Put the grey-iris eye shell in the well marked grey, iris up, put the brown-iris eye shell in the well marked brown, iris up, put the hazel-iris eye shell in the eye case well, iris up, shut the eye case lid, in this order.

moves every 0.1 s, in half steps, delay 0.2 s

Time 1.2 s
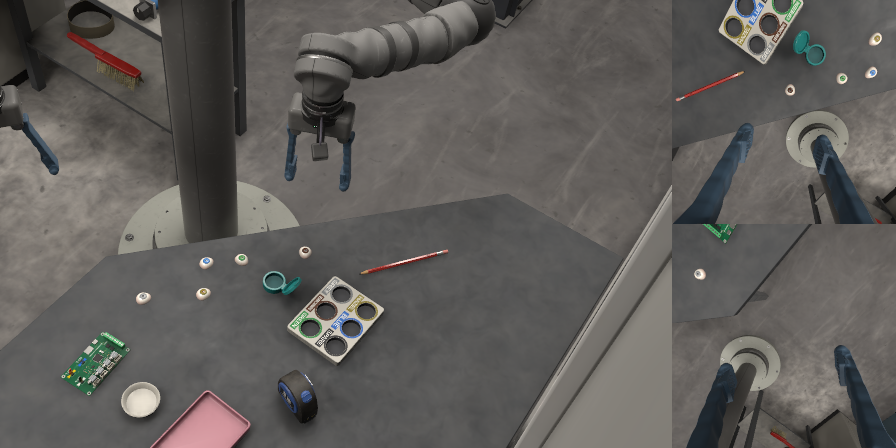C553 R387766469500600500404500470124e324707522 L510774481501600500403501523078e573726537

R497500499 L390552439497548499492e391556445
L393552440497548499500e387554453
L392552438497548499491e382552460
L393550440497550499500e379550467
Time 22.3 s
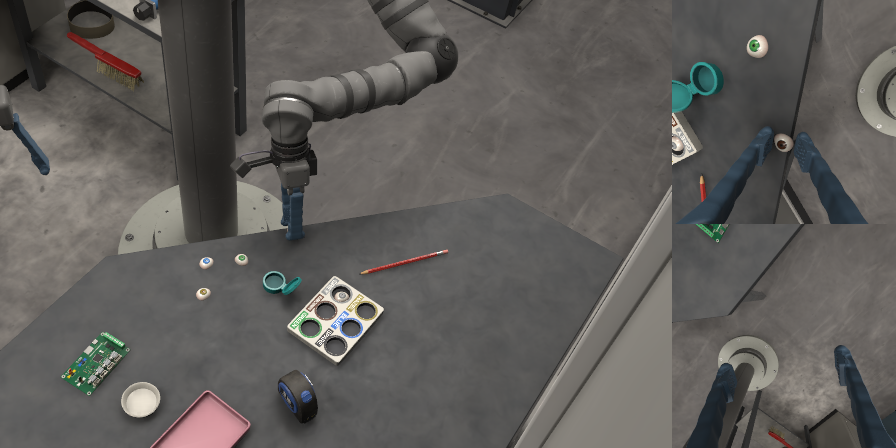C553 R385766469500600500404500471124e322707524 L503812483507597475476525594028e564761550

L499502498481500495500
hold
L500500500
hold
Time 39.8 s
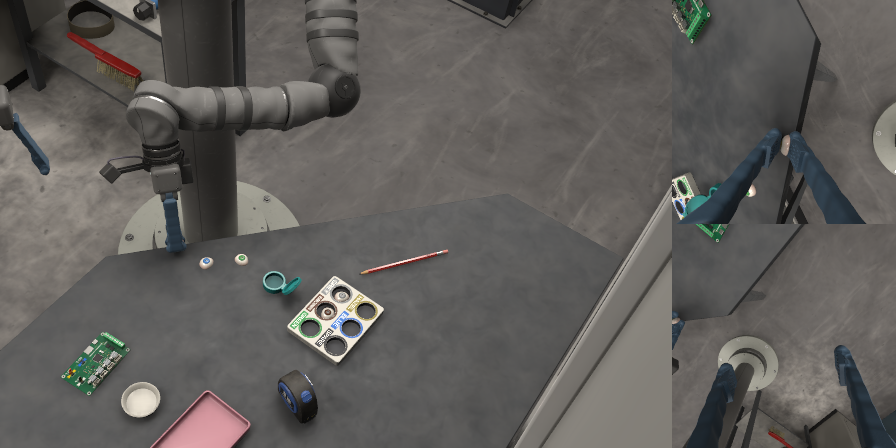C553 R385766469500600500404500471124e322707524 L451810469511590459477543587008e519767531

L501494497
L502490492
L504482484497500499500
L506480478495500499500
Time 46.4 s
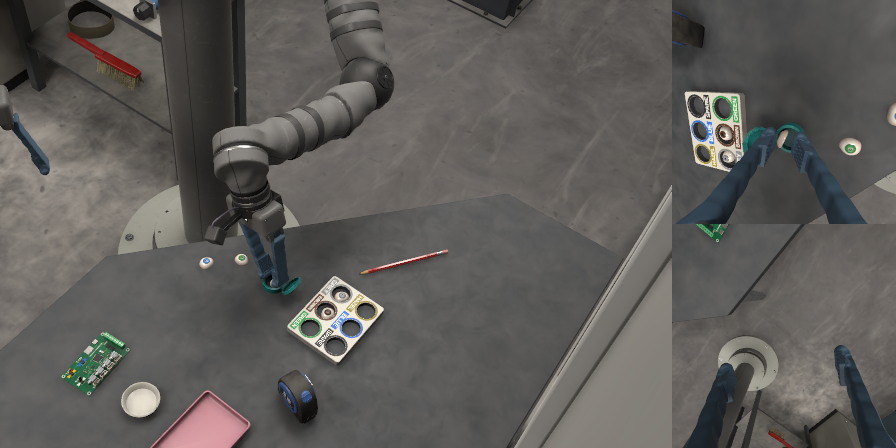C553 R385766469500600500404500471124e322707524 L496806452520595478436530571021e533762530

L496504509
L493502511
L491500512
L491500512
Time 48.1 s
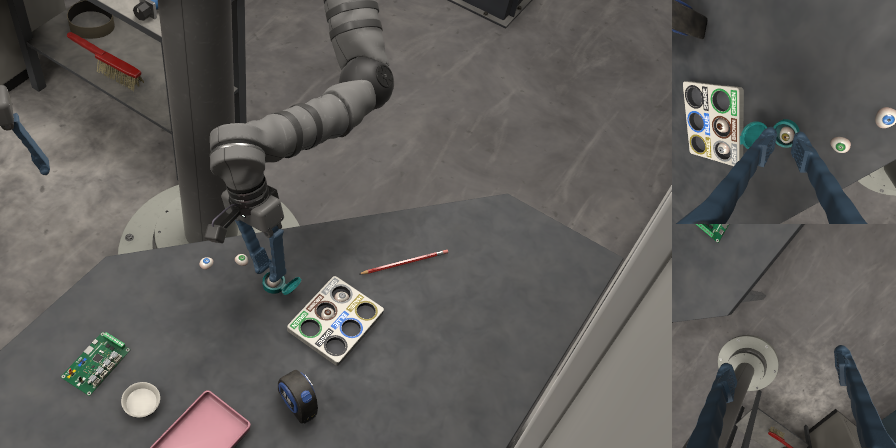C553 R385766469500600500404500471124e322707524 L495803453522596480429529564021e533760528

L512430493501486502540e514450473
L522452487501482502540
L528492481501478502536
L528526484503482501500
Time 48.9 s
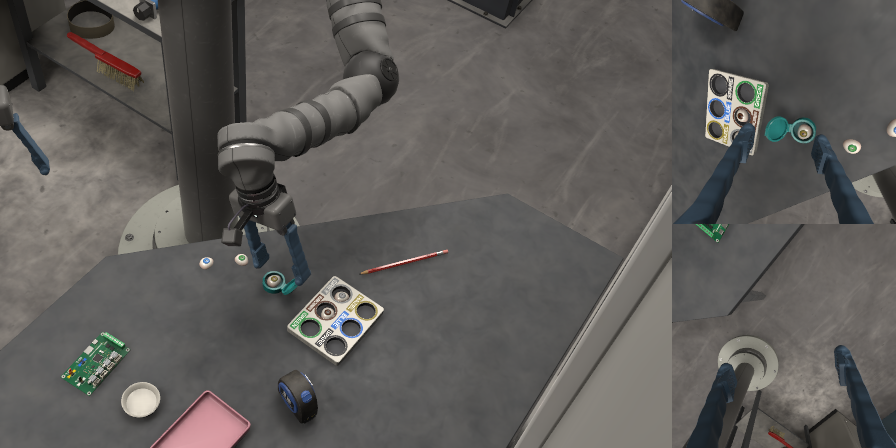C553 R385766469500600500404500471124e322707524 L500797450524596484420528553087e534753524

hold
hold
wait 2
L500516500
L500532500500502500500
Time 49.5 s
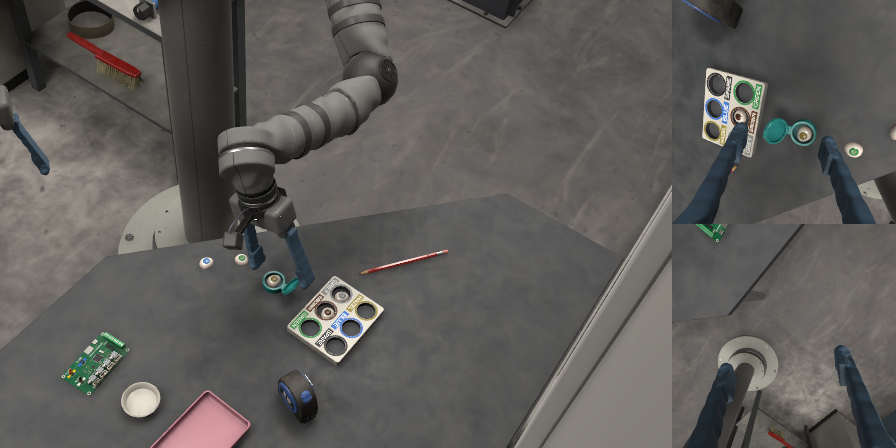C553 R385766469500600500404500471124e322707524 L500799450524596484420529552091e534754525

L500546500
L500546500500502500488
L500532500499500498500
L498518501497500495482
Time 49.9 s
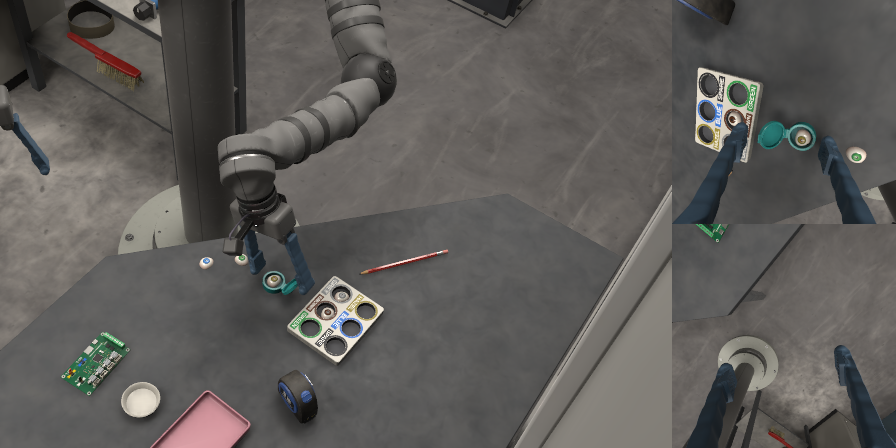C553 R385766469500600500404500471124e322707524 L500804450524596484420528553091e534756526

L497502502490500487500
L493494504484500477477
L490492506481500472500
L488496507479500468493
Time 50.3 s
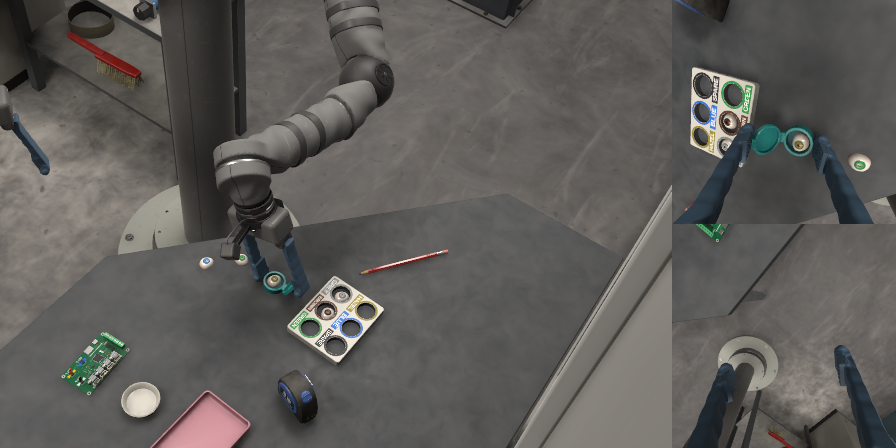C553 R385766469500600500404500471124e322707524 L499806450527594482421533552070e533758527

L486490508479500468500
L487494510480500470490
L488500507486500480500
L489504509491500489485
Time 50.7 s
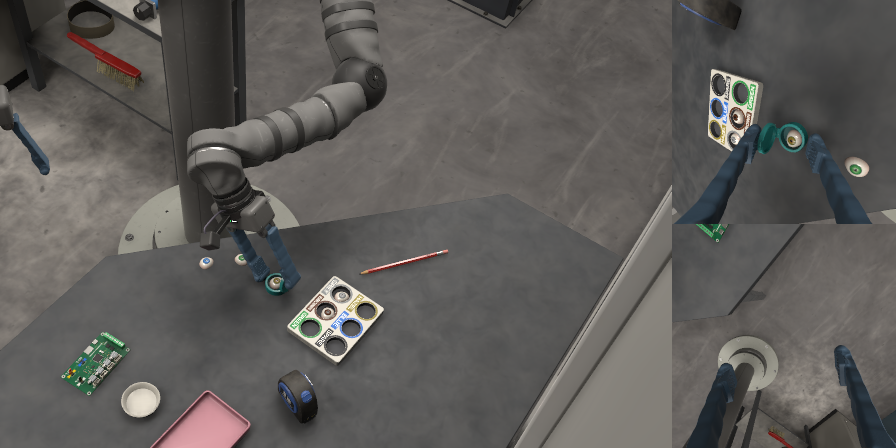C553 R385766469500600500404500471124e322707524 L498805451543585471429552547054e530760527

L487500510
L483494510499500498487
L481496511
L484502509500500500493
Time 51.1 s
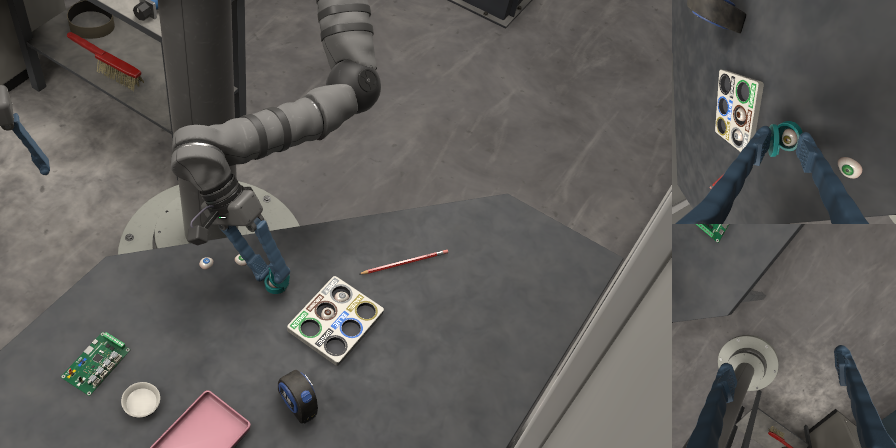C553 R385766469500600500404500470124e322707524 L496805453549581467433559544029e527762528

L487512510
L491518508501500502500
L490522506505500504500
L491522505506500506500
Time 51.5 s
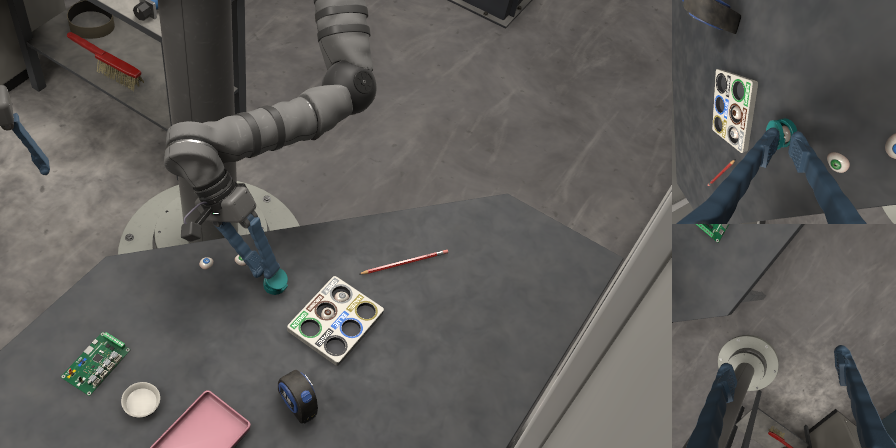C553 R385766469500600500404500471124e322707524 L493806455549581467433559544014e526763528

L493516504504500507500
hold
hold
hold
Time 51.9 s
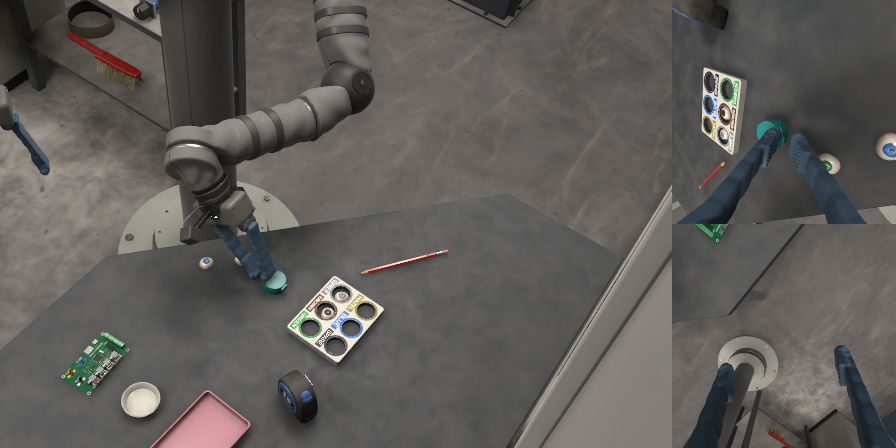C553 R385766469500600500404500471124e322707524 L492808455547583469431556546015e525763529

L499488503
L496468505503500501518
L485436511e488490491
L471408517500500500538e493462472
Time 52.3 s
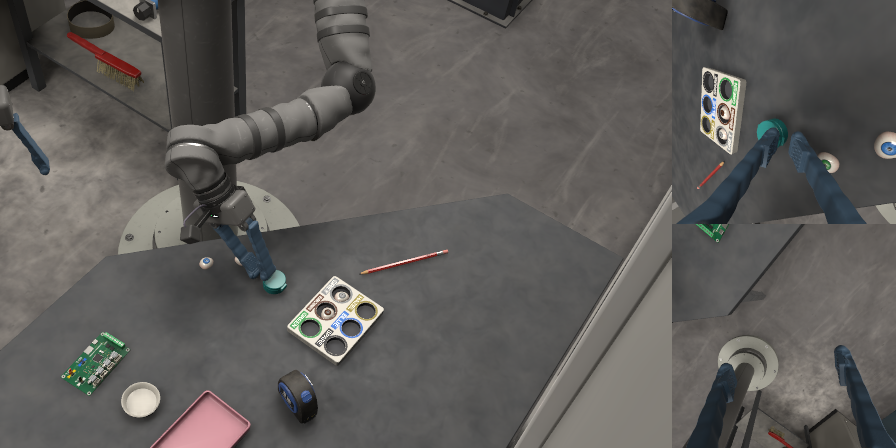C553 R385766469500600500404500471124e322707524 L491808456546583469431556546014e525764529

L458392523e513410444
L455390526499500498540e526358422
L466408525502500499527e528346425
L478432522e519366445
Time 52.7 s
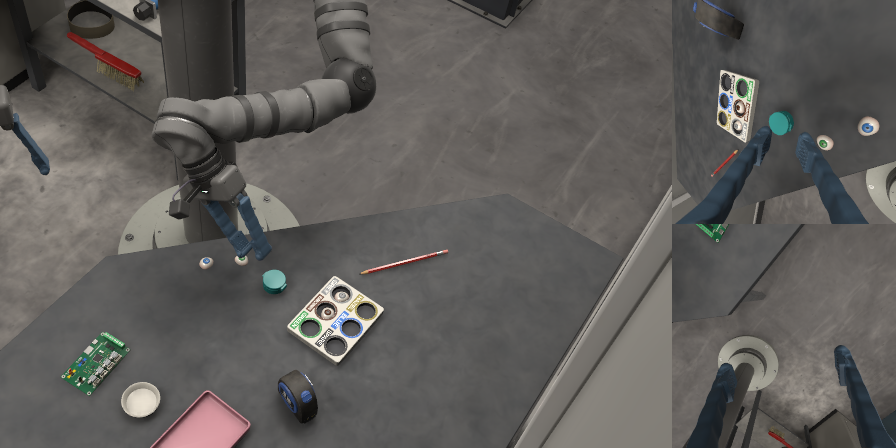C553 R385766469500600500404500471124e322707524 L486794458545583468431555546046e525759525

L488460514
L495480508503498501500
hold
hold
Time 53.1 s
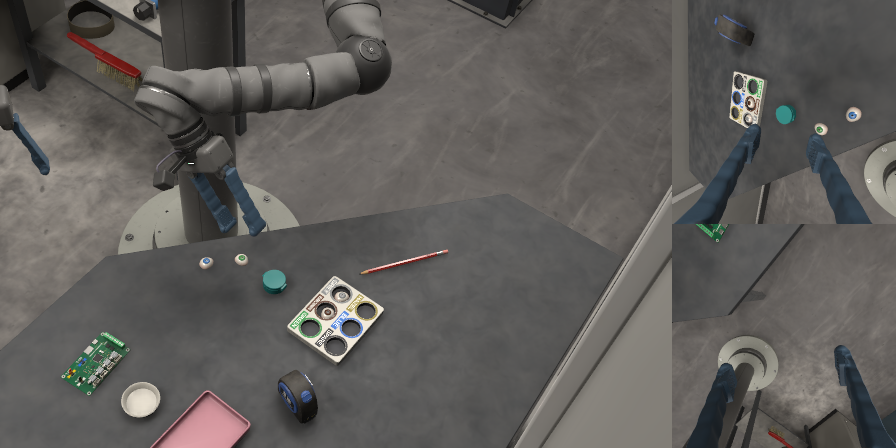C553 R385766469500600500404500471124e322707524 L482783462546583468431556546060e529737515

L500500500
hold
hold
hold
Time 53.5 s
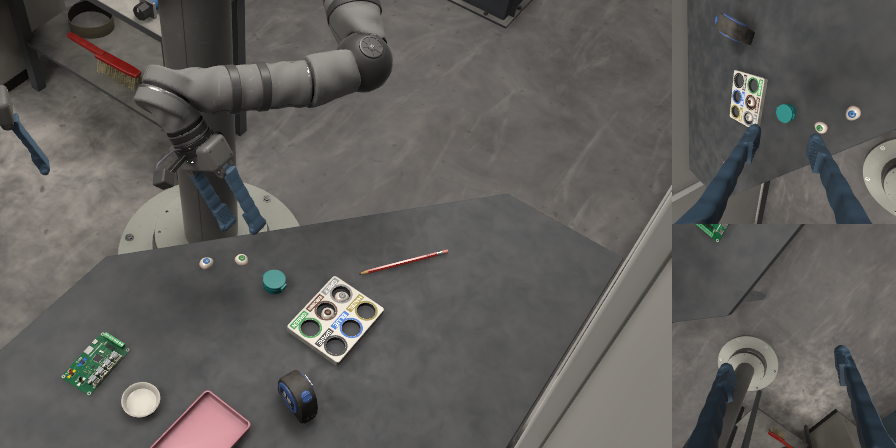C553 R385766469500600500404500471124e322707524 L482782462546583469431555546060e529735515

hold
hold
hold
hold
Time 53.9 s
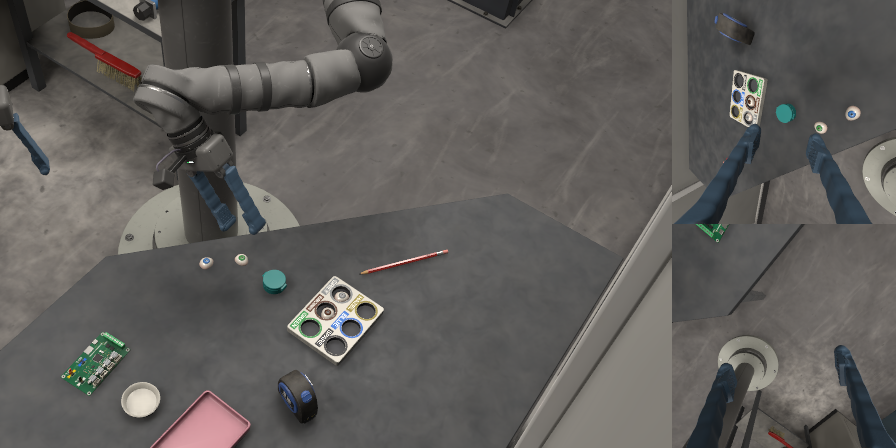C553 R385766469500600500404500471124e322707524 L482782462546583469431555546060e529735515

hold
hold
hold
hold
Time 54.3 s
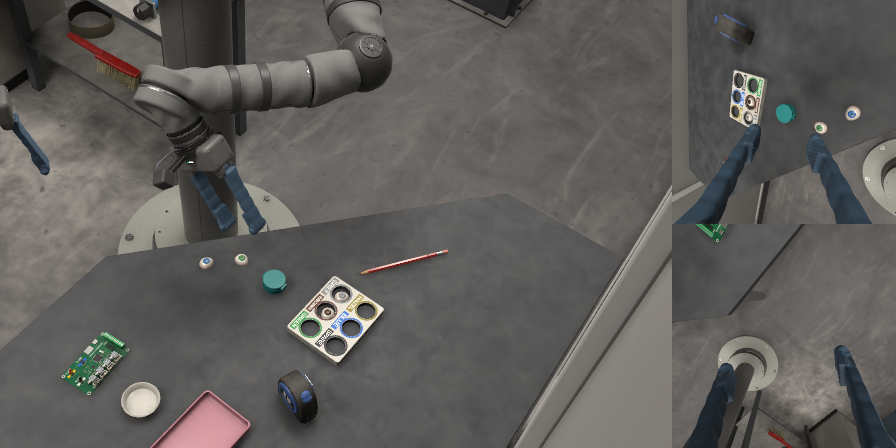C553 R385766469500600500404500471124e322707524 L482782462546583469431555546060e529735515

done
